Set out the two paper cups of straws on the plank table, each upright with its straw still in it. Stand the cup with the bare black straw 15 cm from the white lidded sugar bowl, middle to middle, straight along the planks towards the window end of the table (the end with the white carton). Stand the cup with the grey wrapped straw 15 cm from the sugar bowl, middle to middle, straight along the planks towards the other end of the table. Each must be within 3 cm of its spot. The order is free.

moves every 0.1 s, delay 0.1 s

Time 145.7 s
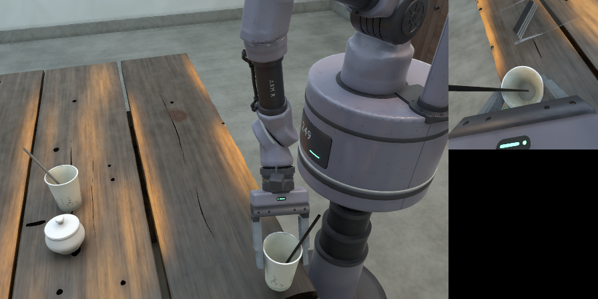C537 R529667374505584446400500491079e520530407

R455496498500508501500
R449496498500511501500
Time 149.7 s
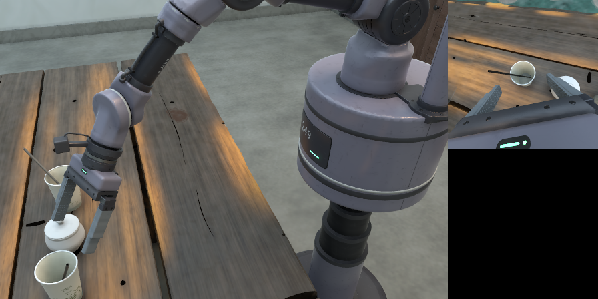C537 R426649382461583461428500570110e507537427

R511480510
R505491505
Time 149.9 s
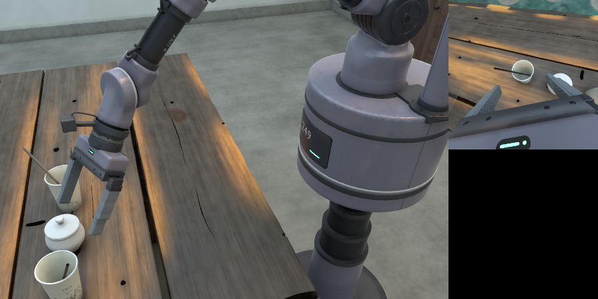C537 R429642385461583461428500570110e510529429

hold
hold
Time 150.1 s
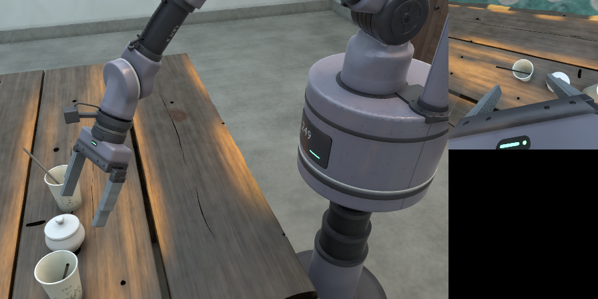C537 R430639386462584461428500570110e511526430

hold
hold
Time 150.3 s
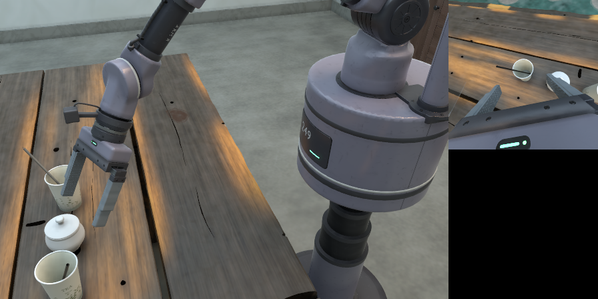C537 R430639386462584461428500570110e511526430

hold
hold
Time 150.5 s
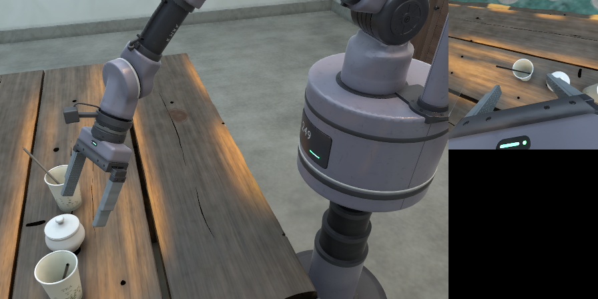C537 R431640386462584461428500569110e511526430

hold
hold
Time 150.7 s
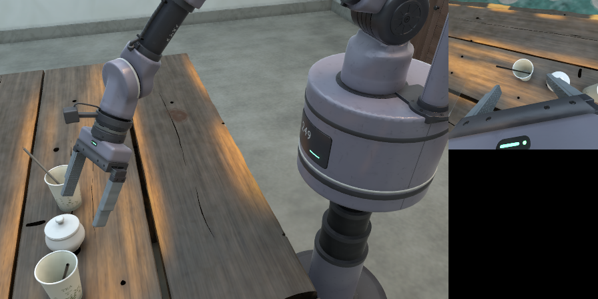C537 R430640386462584461428500569110e511526430

hold
hold
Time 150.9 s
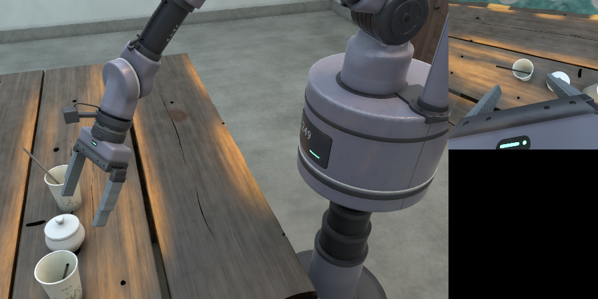C537 R430640386462584461428500569110e511526430

hold
hold
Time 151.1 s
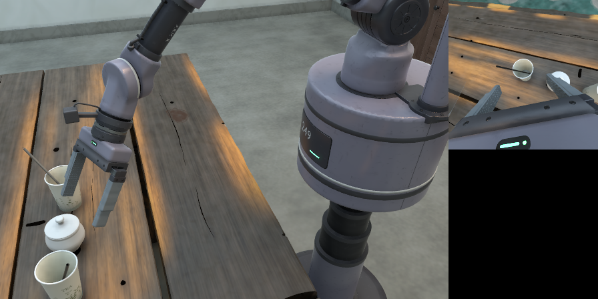C537 R430640386462584461428500569110e510526430

done
